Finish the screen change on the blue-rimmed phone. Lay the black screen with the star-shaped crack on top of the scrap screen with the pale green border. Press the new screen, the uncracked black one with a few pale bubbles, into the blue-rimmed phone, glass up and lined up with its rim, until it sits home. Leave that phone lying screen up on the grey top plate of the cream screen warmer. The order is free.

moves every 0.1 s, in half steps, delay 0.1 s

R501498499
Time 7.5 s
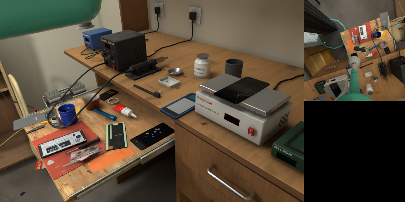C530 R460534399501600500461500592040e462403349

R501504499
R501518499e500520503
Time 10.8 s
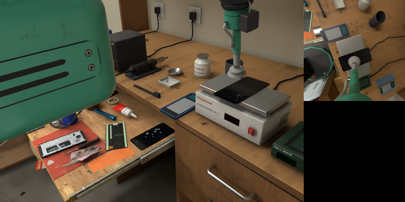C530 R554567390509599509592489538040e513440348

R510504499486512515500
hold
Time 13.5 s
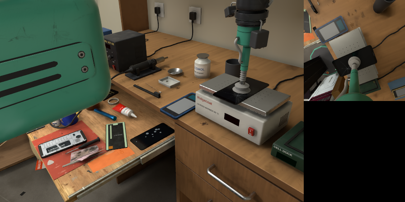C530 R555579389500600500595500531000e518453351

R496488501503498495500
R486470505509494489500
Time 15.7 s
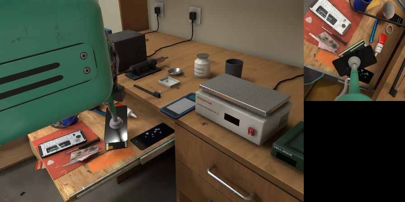C530 R463618412500598518525483595000e463478375

R480526507470488500500
hold
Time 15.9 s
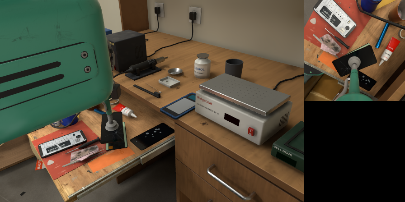C530 R460621414500600503519497598000e462484376

hold
hold
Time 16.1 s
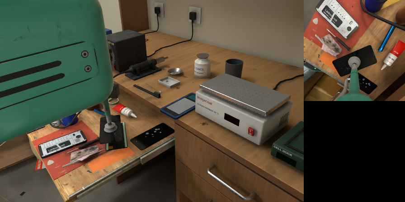C530 R459622414500600500518500598000e461485376

hold
hold
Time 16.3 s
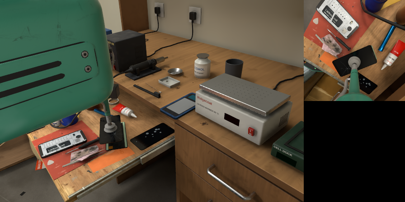C530 R459622414500600500518500598000e461484376

hold
R503502503
hold
R503500503
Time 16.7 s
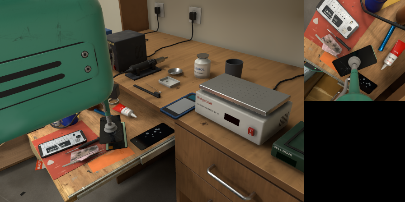C530 R460622414500600500518500598000e461485376

hold
hold
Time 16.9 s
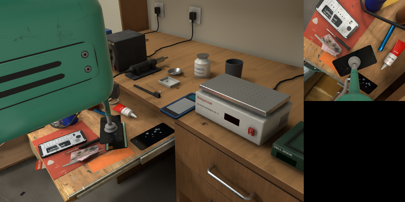C530 R460622414500600500518500598000e462485376

R504508504
R507514507
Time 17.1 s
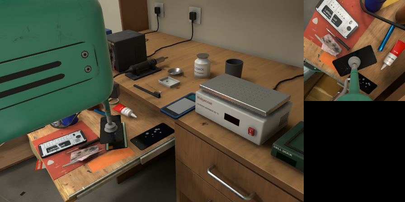C530 R460622414500600500518500598000e462485376

R508522509
R509524513
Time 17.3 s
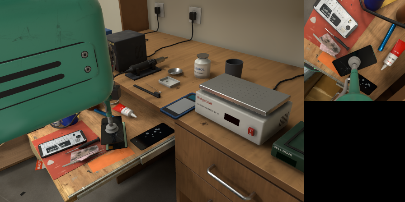C530 R461625416500600500518500598000e462488376

R509528510
R509526510501500501500
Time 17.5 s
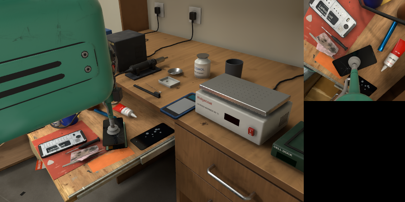C530 R461628417500600500518500598000e463492375

R508522509
R505518506
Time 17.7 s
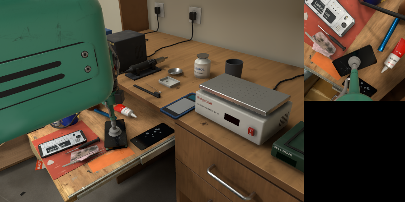C530 R462630418499600500518500598000e464495375

R503516503
R501516501
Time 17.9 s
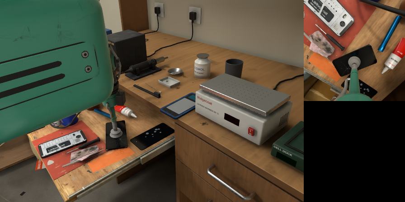C530 R462631418499600500518500598000e464496375

R501510501
R501508501
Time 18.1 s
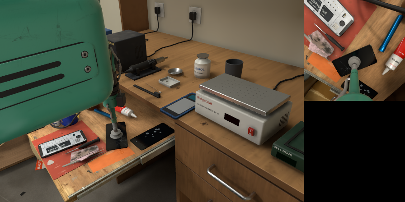C530 R462632418499600499518501598000e464498374

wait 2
R501508501500500500530
hold
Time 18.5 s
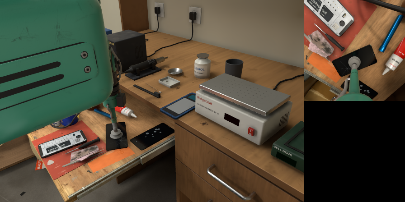C530 R462632418499600499518501598000e464499374

hold
hold
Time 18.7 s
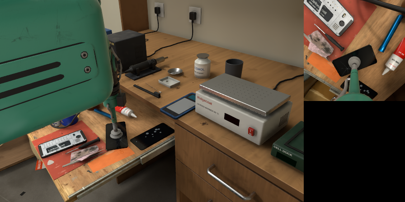C530 R462632418499600499518501598040e464499374

hold
hold
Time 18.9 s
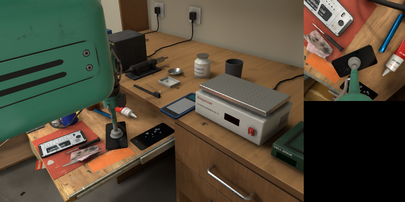C530 R462633419499600499518501598040e464499374

R506492492503504500500
R512484489503510497500
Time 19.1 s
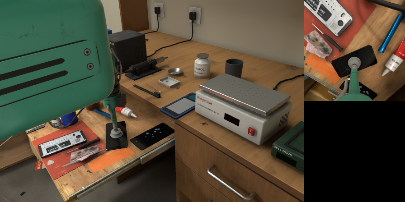C530 R462633419499600500518501598040e464499374

R520476490513516499500
R528470486531522502500
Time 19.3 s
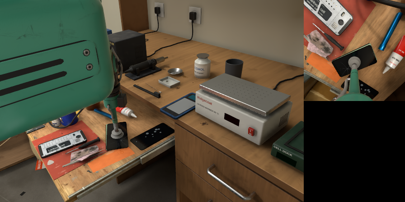C530 R464632418500600501521499598040e464496375

R536468481547528501500
R535468482554530503500
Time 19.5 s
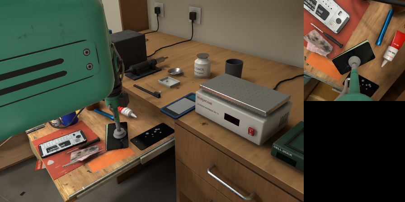C530 R466629417500599511529490595040e466489375

R538466482548532505500
R543464483535536509500
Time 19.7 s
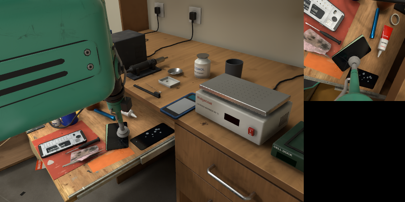C530 R471625414501594534542469585040e470483373

R552468486515540511500
R553478487488538511500
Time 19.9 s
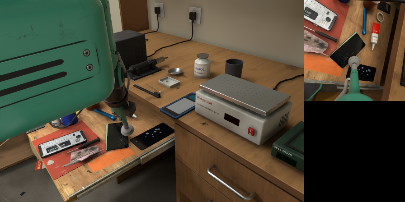C530 R476621412503590543554462575040e474480372

R549492488467534511500
R539508489453528513500
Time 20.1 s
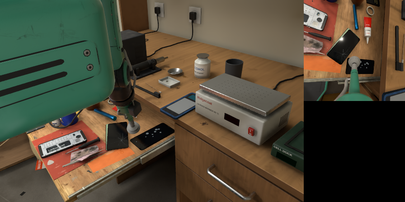C530 R482620411505593536566470569040e477477373

R528516489450524513500
R517516492456520510500
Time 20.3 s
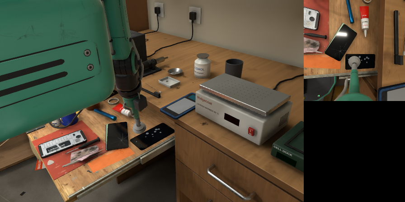C530 R485621410503598518573485566040e479479374

R510510493470514505500
R503504495486506502500
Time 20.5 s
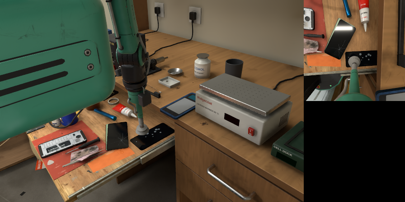C530 R486623410501600506577495563040e480481374

hold
hold
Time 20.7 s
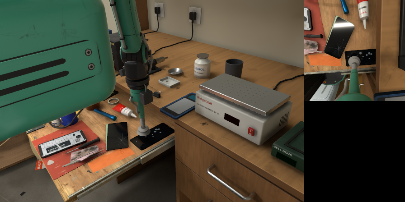C530 R487623409500600500579500561040e480484374

hold
hold
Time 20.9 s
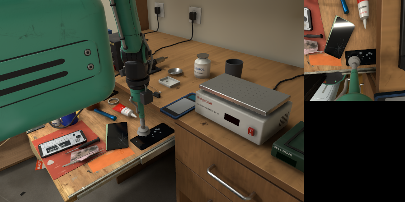C530 R487623409500600500579500561040e480484374

R499496496
R497496494
hold
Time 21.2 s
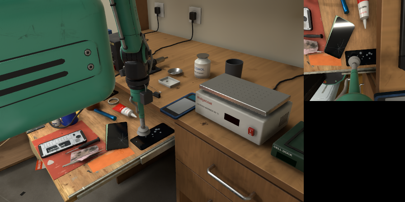C530 R487623409500600500579500561040e480483374

hold
hold
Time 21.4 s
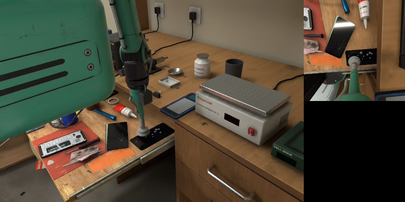C530 R487623409500600500579500561040e480483374

R499506499
R497516497
R497524494
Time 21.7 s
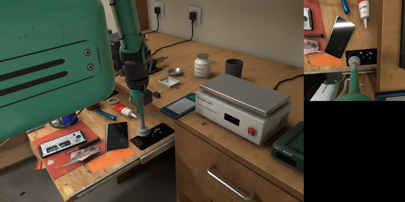C530 R486624409500600500579500561040e480485374

R497528494500498500500
R497526497
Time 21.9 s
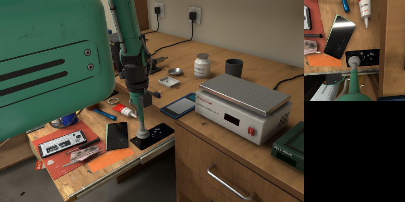C530 R486627409500600500579500561040e479488374

R497522497
R500516497
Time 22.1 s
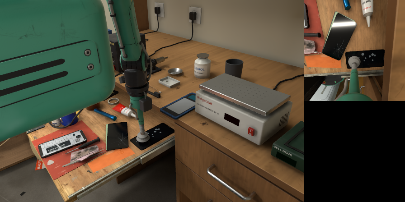C530 R486629409500600499579500562040e479490374

R500514497500500500460
R501510499
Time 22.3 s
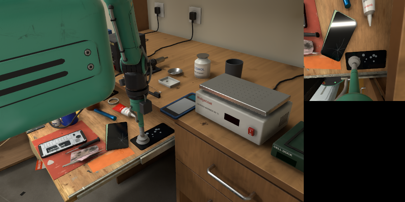C530 R486632408500600499579500562040e479493373

R499508499
R499504499503500500500
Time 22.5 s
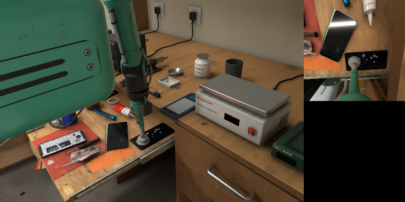C530 R486633408500600499579501562000e479494373

hold
R501504499
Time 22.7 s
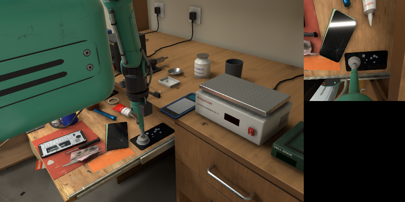C530 R486633408500600500578500562000e479494373

hold
hold
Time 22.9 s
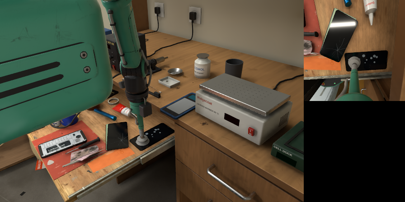C530 R486633408500600500578500562000e479494373

hold
R492492497
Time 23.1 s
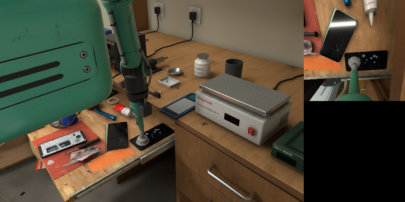C530 R486633408500600500579500562000e479494373

R478480487
R458464474509500498500
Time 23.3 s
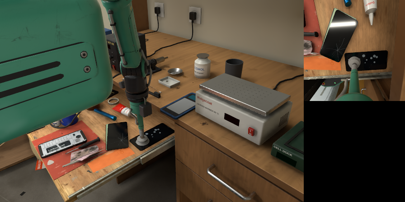C530 R485633408500600500579500562000e479494373

R443452463519500497500
R445446460534500499500
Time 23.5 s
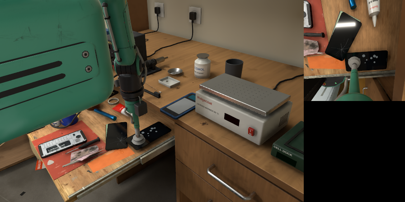C530 R479628404501600505579496562000e474483374

R455444462545500500500
R471440464552500499500
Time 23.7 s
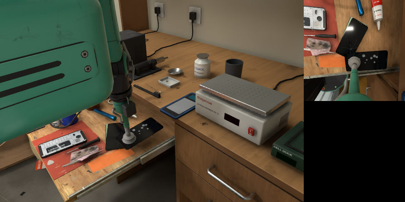C530 R474622400502598519579487561000e470476372

R485434471558500499500
R507426481557500497500
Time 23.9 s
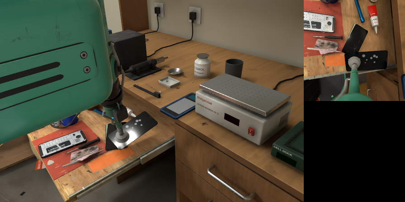C530 R471617396502595532578478558000e469473371

R530420489554502492500e519498467
R558424505539502487500
